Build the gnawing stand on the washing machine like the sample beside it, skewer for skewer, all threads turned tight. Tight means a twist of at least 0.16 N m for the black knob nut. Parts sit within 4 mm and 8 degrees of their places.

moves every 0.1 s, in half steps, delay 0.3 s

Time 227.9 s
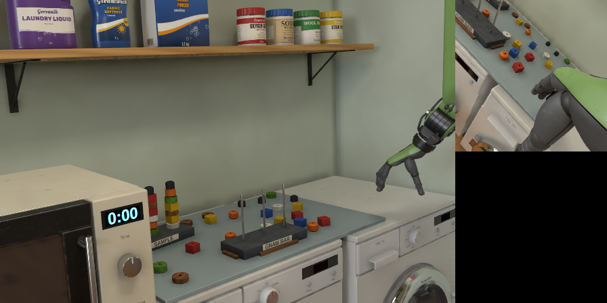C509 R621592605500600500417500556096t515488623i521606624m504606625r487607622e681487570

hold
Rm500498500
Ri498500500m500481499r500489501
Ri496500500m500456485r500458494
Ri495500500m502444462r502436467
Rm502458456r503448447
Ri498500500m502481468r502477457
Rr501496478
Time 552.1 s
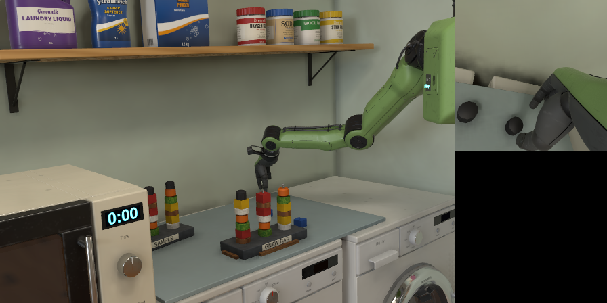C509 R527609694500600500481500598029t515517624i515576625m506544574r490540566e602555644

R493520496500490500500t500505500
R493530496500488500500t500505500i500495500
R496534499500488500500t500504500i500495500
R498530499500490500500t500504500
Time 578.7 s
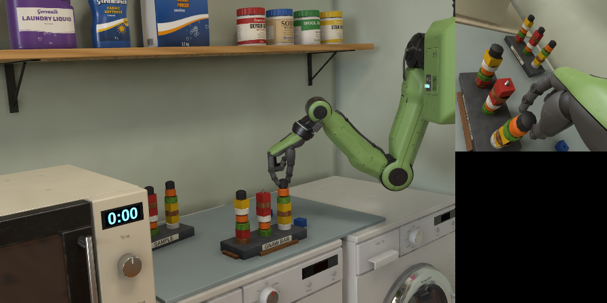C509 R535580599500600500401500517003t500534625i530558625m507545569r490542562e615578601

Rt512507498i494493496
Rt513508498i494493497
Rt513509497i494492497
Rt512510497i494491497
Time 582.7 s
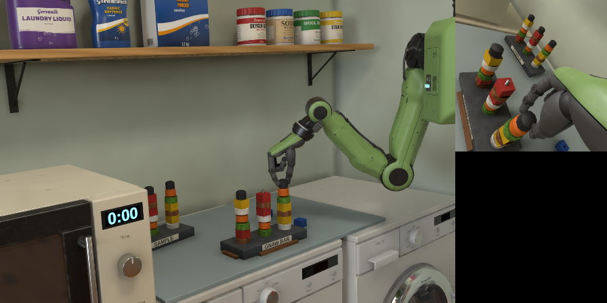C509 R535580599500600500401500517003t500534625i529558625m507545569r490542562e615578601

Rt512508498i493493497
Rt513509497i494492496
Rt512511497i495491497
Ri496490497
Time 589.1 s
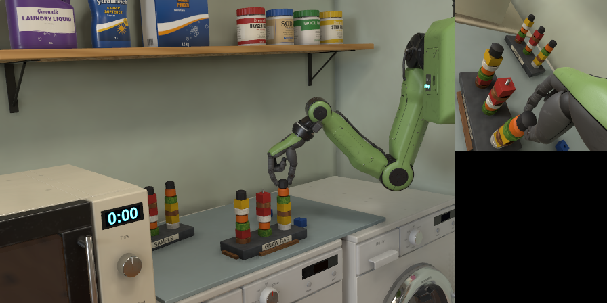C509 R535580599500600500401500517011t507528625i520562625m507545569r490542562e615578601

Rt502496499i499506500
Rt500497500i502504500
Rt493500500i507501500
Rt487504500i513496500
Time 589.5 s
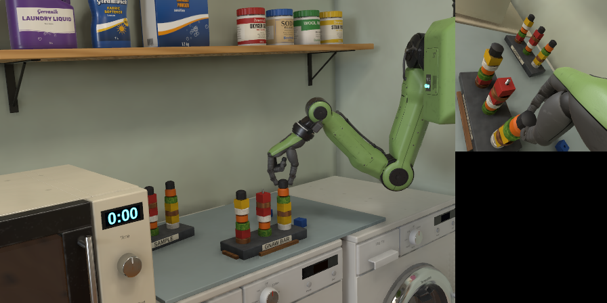C509 R535580599500600500401500517015t513525625i515565625m507545569r490542562e615579601

Rt485508500i514493500
Rt490509500i509492500
Rt499510500i501491499
Rt507512499i495489498
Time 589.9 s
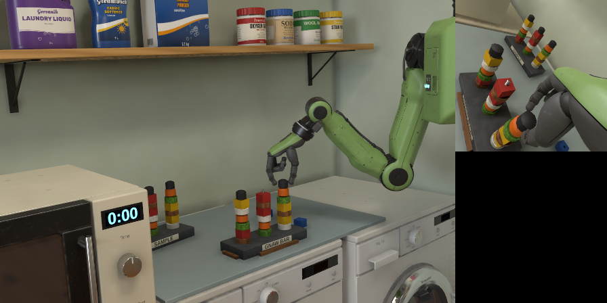C509 R535580599500600500401500517018t507524625i522568626m507545569r490542562e615578601

Rt510512499i494489497
Rt511507500i495492498
Rt511506499i495493497
Rt511506499i494493497
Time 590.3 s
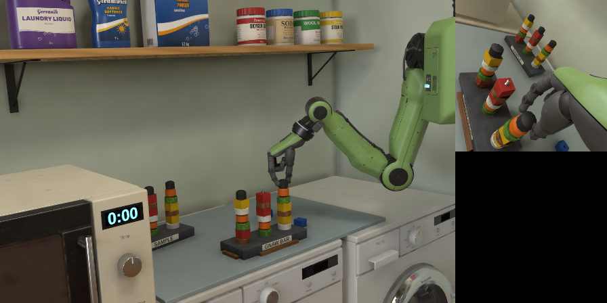C509 R535580599500600500401500517003t499534625i530558625m507545569r490542562e615578601

Rt512507498i494493496
Rt512508498i494493497
Rt512509497i493492496
Rt512510497i494492497
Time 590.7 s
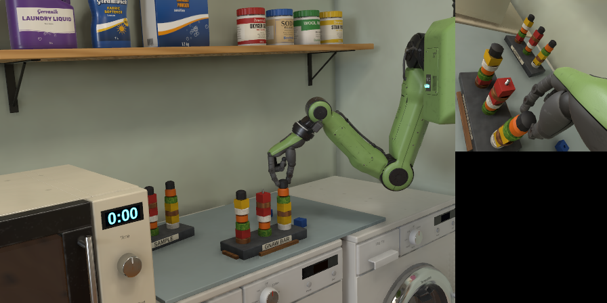C509 R535580599500600500401500517005t502532625i527560626m507545569r490542562e615578601

Rt511511497i495491497
Rt510512497
Rt505499500i498502500
Rt503497500i499505500
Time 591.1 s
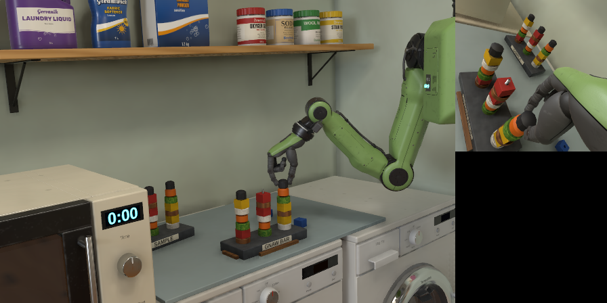C509 R535580599500600500401500517011t508528625i519563625m507545569r490542562e615579601

Rt502497500i500505500
Rt496499500i505503500
Rt489502499i511499500
Rt485506500i514494500
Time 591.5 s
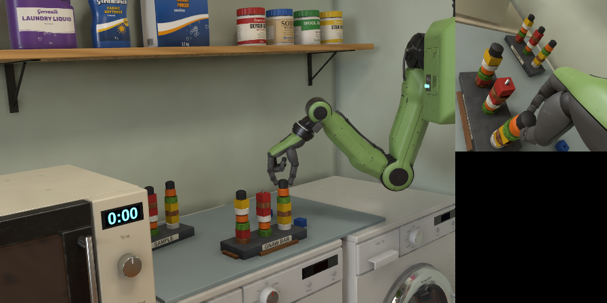C509 R535580599500600500401500517015t513525625i516566625m507545569r490542562e615578601

Rt487508500i512493500
Rt495509500i504492499
Rt504511499i497490498
Rt509512499i493488497
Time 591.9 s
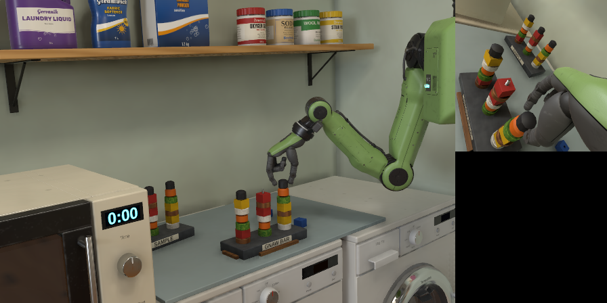C509 R535580599500600500401500517015t504525625i526566626m507545569r490542562e615578601

Rt511507500i495492498
Ri495493498
Rt511506499i495493497
Rt511507499i494493497
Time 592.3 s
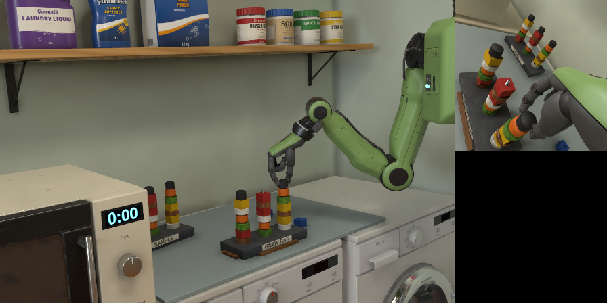C509 R535580599500600500401500517003t499534625i529558625m507545569r490542562e615578601

Rt512507498i494493497
Rt512508498i493492497
Rt512510497i493492497
Rt512511497
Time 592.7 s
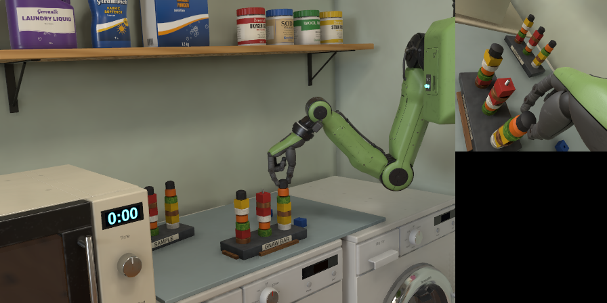C509 R535580599500600500401500517006t503531625i526560625m507545569r490542562e615578601

Rt511512497i497490497
Rt505500500i497501500
Rt503498500i498504500
Rt502496499i499506499
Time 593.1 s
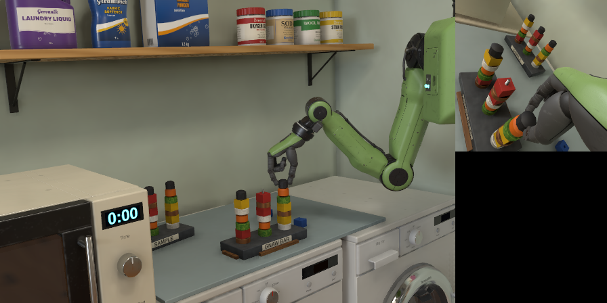C509 R535580599500600500401500517012t509527625i518563626m507545569r490542562e615578601

Rt499498499i503504499
Rt492500500i509501500
Rt486505500i513496500
Rt486508500i514492500
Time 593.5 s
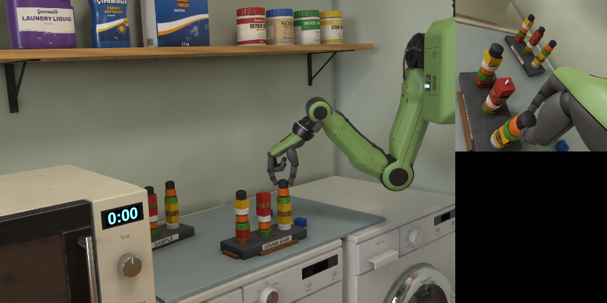C509 R535580599500600500401500517016t513525625i515566626m507545569r490542562e615578601

Rt492509500i508492500
Rt501510500i500491499
Rt508512499i494489498
Rt509511499i493489497
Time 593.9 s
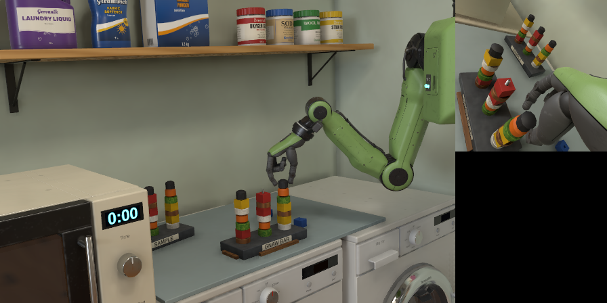C509 R535580599500600500401500517013t501527625i528565625m507545569r490542562e615578601

Rt510507500i495492498
Rt510506499i495493497
Rt511506499i494493497
Rt512507498
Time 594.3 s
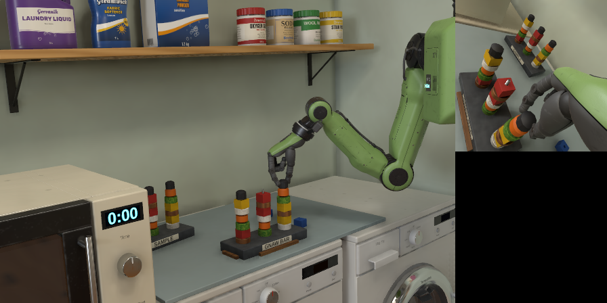C509 R535580599500600500401500517003t500534625i529558625m507545569r490542562e615578601

Rt512508498i493493497
Rt513509497
Rt513510497i494491496
Rt511511497i495490497
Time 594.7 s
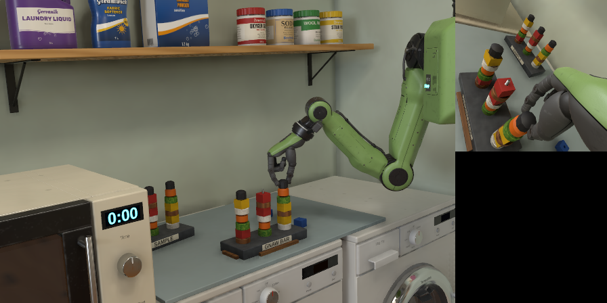C509 R535580599500600500401500517007t503531625i525561626m507545569r490542562e615578601

Ri497490497
Rt503499500i498503500
Rt502496500i500505500
Rt500497500i501505500
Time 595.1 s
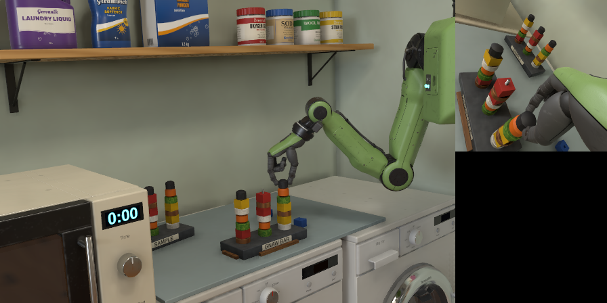C509 R535580599500600500401500517012t511527625i517563625m507545569r490542562e615578601

Rt495499500i506502500
Rt488503500i512498500
Rt485507500i515493500
Rt489509500i511492500
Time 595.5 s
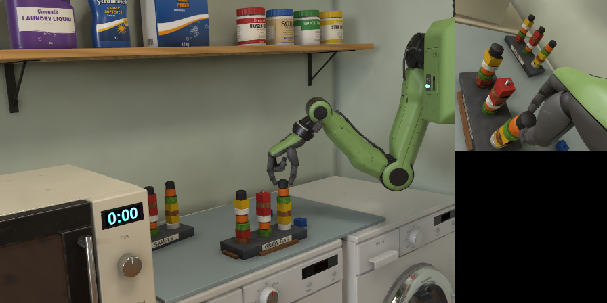C509 R535580599500600500401500517018t514524625i515568625m507545569r490542562e615578601

Rt497509499i503491499
Rt506511499i496490498
Rt509511499i493489497
Rt510507500i494492498
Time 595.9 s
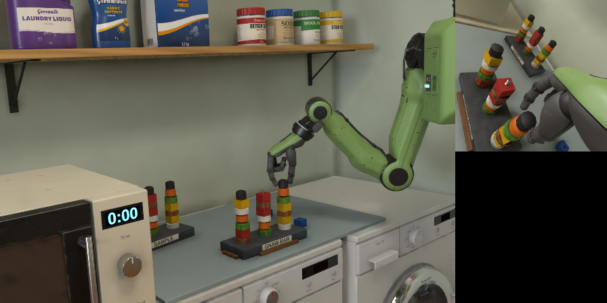C509 R535580599500600500401500517011t499529625i531563626m507545569r490542562e615578601

Rt510506500
Rt511506499i495493497
Rt511507498i494493496
Rt512508498i493493496
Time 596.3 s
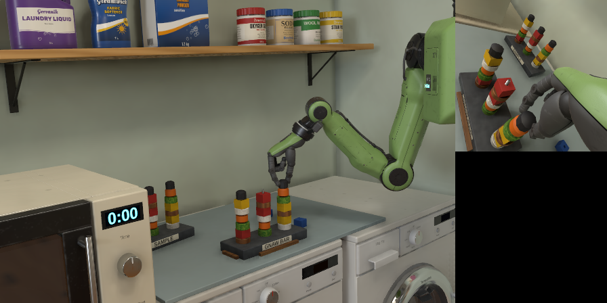C509 R535580599500600500401500517003t500534625i529559626m507545569r490542562e615578601

Rt512509497i493492496
Rt512510497i494491497
Rt511511497i495491497
hold
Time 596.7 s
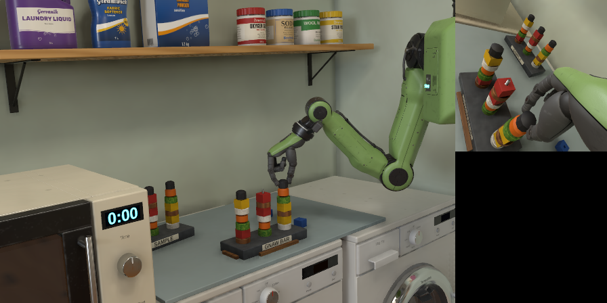C509 R535580599500600500401500517009t505530625i524561625m507545569r490542562e615578601

Rt504500500i497502500
Rt502497499i499505500
Rt502497499i500505500
Rt497498500i504503500
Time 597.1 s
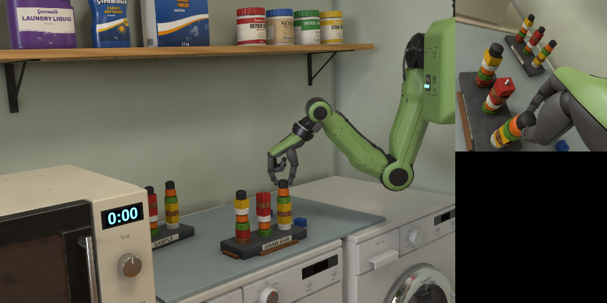C509 R535580599500600500401500517013t512527625i516564625m507545569r490542562e615579601

Rt490501500i510499500
Rt485506500i514495500
Rt486508500i513493500
Rt494509500i506492500
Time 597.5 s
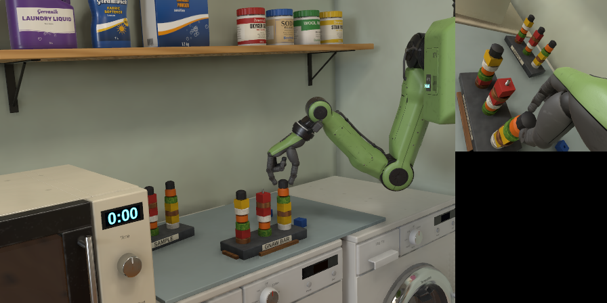C509 R535580599500600500401500517018t514523624i516568625m507545569r490542562e615578601

Rt503510500i499490499
Rt509512499i494488497
Rt511508500i494491498
Ri494493497
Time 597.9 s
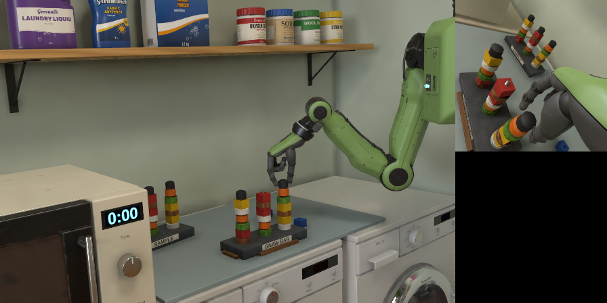C509 R535580599500600500401500517009t497530625i532562626m507545569r490542562e615578601

Rt510506499i494493497
Rt511507498i494493496
Rt512507498i494493497
Rt512508498i494492497
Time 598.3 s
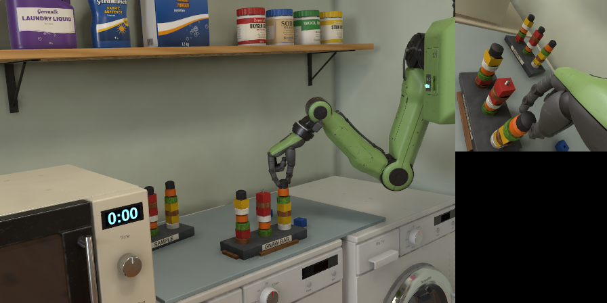C509 R535580599500600500401500517003t501533625i529558626m507545569r490542562e615578601

Rt512510498i494492497
Rt511511497i494491497
Rt510512497
Rt505500499i496501499
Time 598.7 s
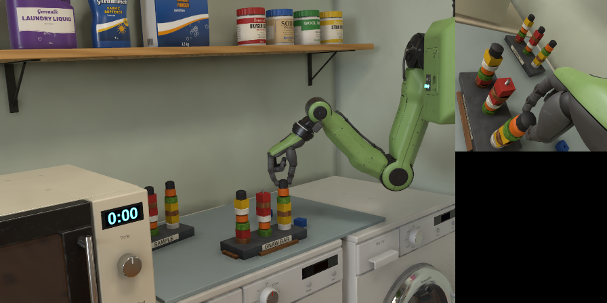C509 R535580599500600500401500517010t506529625i523562626m507545569r490542562e615578601

Rt503498500i498503500
Rt503496500i499505500
Rt500498500i502504500
Rt493500500i507502500
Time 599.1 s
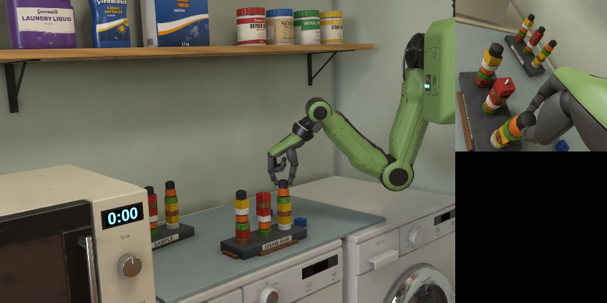C509 R535580599500600500401500517013t512527625i516564626m507545569r490542562e615578601

R500502500t487504500i513497500
Rt485508500i514493500
Rt490509499i509492499
Rt499510499i501491499
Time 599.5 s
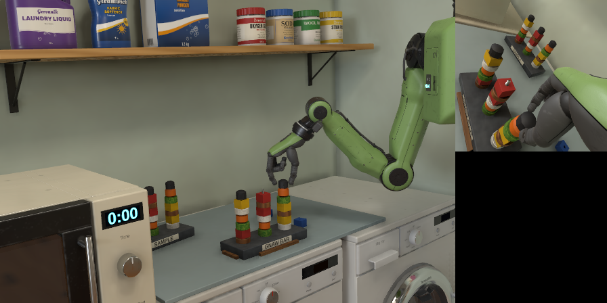C509 R535580599500600500401500517019t512523625i518569625m507545569r490542562e615578601

Rt507511499i495489498
Rt510511499i494489497
Rt510507500i495492498
Rt510506500
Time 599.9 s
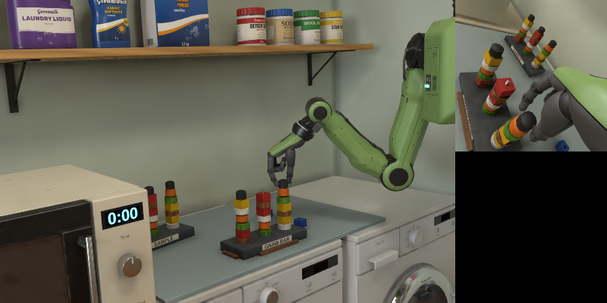C509 R535580599500600500401500517005t498532624i531560625m507545569r490542562e615578601

Rt511506499i494493497
Rt512506498i494493496
Rt512507498i493493496
Rt513508498i494492497
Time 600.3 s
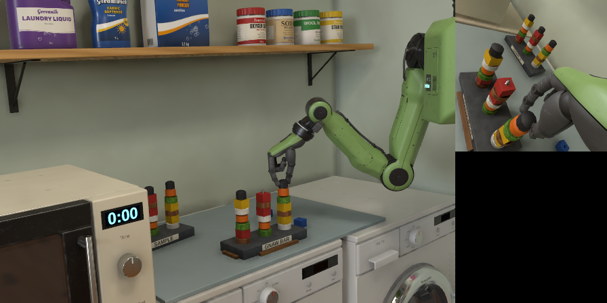C509 R535580599500600500401500517004t501533625i528559626m507545569r490542562e615578601

Rt513510497i494492497
Ri495491497
Rt510512497
Rt504499500i497502500
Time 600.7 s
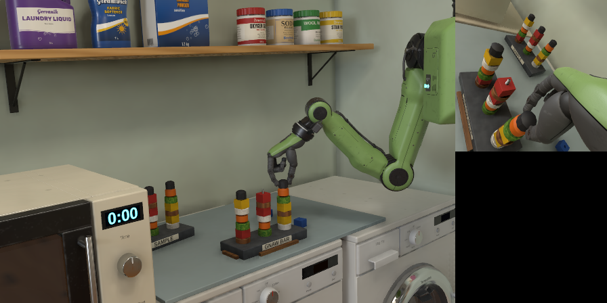C509 R535581599500600500401500517010t506529625i522562625m507545569r490542562e615579601

Rt503497500i499505500
Rt502496500i500505500
Rt496498500i505503500
Rt489502500i511499500
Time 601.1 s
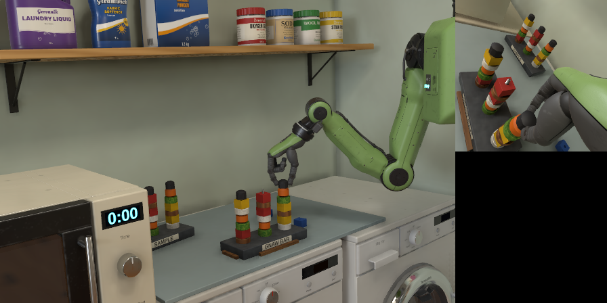C509 R535581599500600500401500517013t512526625i516564625m507545569r490542562e615579601

Rt485507500i514494500
Rt487508500i512493500
Rt496509499i505492499
Rt504511499i497490498
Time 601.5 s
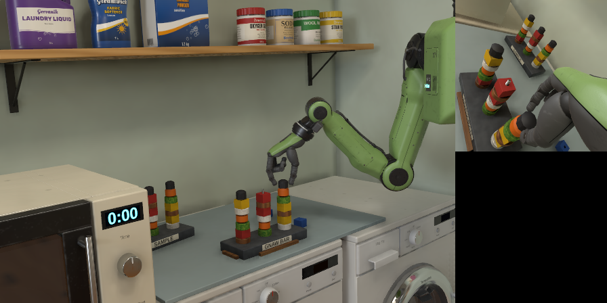C509 R535580599500600500401500517019t511523625i518568625m507545569r490542562e615578601

Rt509512499i493488497
Rt510507500i494492498
Rt510507500
Rt511506499i495493497
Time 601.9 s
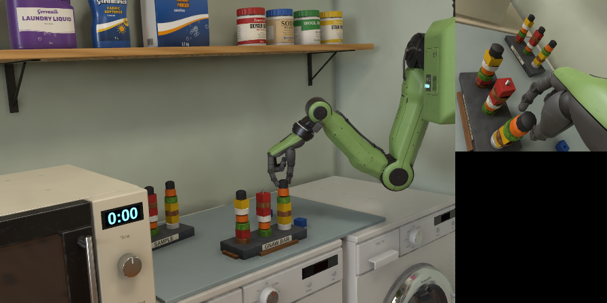C509 R535580599500600500401500517004t499533624i530559625m507545569r490542562e615578601

Rt511507499i494493497
Rt512507498i494493497
Rt512508498i493492497
Rt512510497i494492497
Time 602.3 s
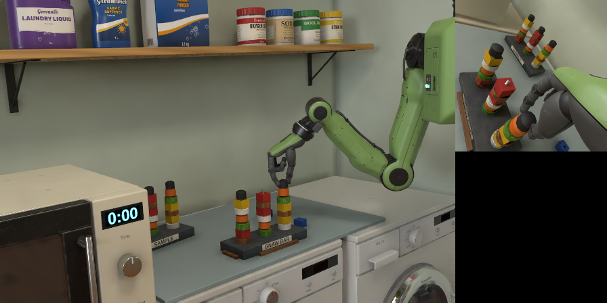C509 R535580599500600500401500517005t501532625i528559625m507545569r490542562e615578601

Rt512511497i495491497
Ri496490497
Rt505500500i496502500
Rt503498500i498504500
